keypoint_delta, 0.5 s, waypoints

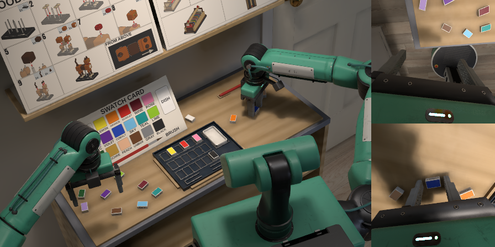R 124 1305 1399, 0 100 -1, -53 -1 -85, 44. L -326 1164 952, 0 100 0, 95 0 32, 110. Base. Camera 1331, -6 70 72, 100 8 0

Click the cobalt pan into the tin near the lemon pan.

R500492500486500479514500523 L500500500 B500500500
